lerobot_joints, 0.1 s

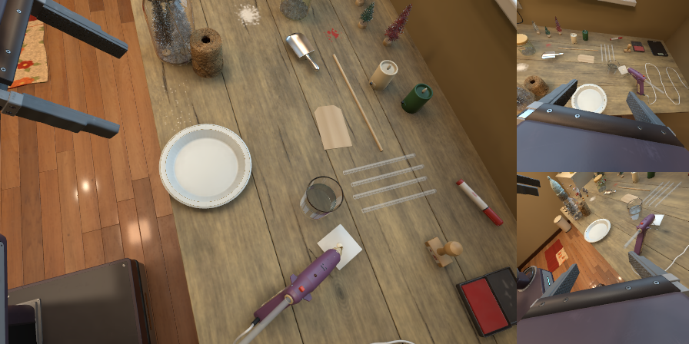R joints 29 22 97 51 83 78, 443 -168 1021, 21 77 -61, 86 -44 -26, 110. L joints 25 -14 110 36 49 126, 446 239 1130, 72 -15 -68, -22 -98 -1, 110. Torso joints 551. Camera 527 -43 1477, 18 33 -93, 96 -28 9
{"right_j1.pos": 28.8, "right_j2.pos": 22.0, "right_j3.pos": 96.6, "right_j4.pos": 51.2, "right_j5.pos": 82.7, "right_j6.pos": 78.3, "right_grip.pos": 100, "left_j1.pos": 24.8, "left_j2.pos": -13.5, "left_j3.pos": 110.2, "left_j4.pos": 35.8, "left_j5.pos": 48.6, "left_j6.pos": 126.4, "left_grip.pos": 100, "t1.pos": 551.4}

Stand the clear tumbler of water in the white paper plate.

{"right_j1.pos": 28.7, "right_j2.pos": 22.0, "right_j3.pos": 96.6, "right_j4.pos": 51.2, "right_j5.pos": 82.6, "right_j6.pos": 78.3, "right_grip.pos": 100, "left_j1.pos": 17.8, "left_j2.pos": -6.3, "left_j3.pos": 107.8, "left_j4.pos": 34.9, "left_j5.pos": 41.1, "left_j6.pos": 129.3, "left_grip.pos": 100, "t1.pos": 551.3}
